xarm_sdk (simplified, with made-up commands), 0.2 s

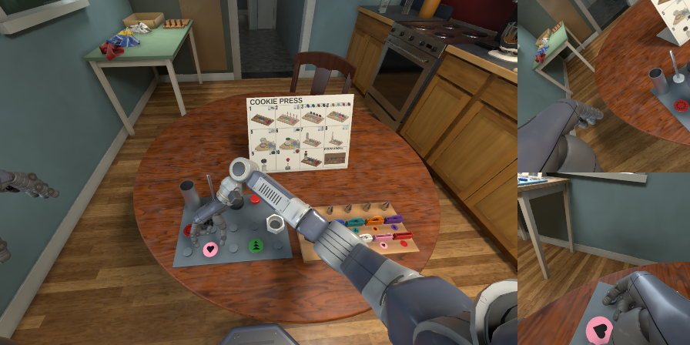R 385 117 813, -53 1 -85, -1 100 2, 36, tips 15 12 124, 15 82 125, 6 43 74, -10 40 66, -22 39 59. L 322 371 1081, 0 0 -100, -100 0 0, 96, tips 15 12 123, 21 -106 124, 4 -106 125, -13 -107 122, -28 -104 102. Base. Camera 113 -4 1391, 68 -6 -73, -8 -100 0
right.set_servo_cartesian([385.1, 117.3, 812.6, 178.7, -31.9, -178.7])
right.set_gripper_position(319)
right.move_thumb(15.3, 11.6, 124.5)
right.move_index(15.0, 82.1, 125.3)
right.move_middle(6.0, 43.4, 74.2)
right.move_ring(-9.8, 40.3, 65.9)
right.move_little(-21.6, 38.9, 59.0)
left.set_servo_cartesian([322.0, 370.7, 1081.3, -179.9, -0.1, -89.9])
left.set_gripper_position(850)
left.move_thumb(15.1, 12.0, 123.1)
left.move_index(21.1, -105.7, 124.2)
left.move_middle(4.0, -106.2, 125.3)
left.move_ring(-12.5, -106.9, 121.5)
left.move_little(-28.1, -104.4, 102.2)
base.move(0.0, 0.0, 0.0)

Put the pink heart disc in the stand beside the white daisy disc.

right.set_servo_cartesian([386.0, 121.9, 807.9, 178.1, -31.8, -178.8])
right.move_thumb(15.3, 11.9, 124.5)
right.move_index(14.9, 82.2, 125.3)
right.move_middle(6.1, 43.6, 73.5)
right.move_ring(-9.8, 40.4, 65.8)
right.move_little(-21.4, 38.9, 59.0)
left.set_servo_cartesian([322.0, 370.0, 1081.5, -179.9, -0.1, -89.9])
base.move(0.0, -0.1, 0.0)
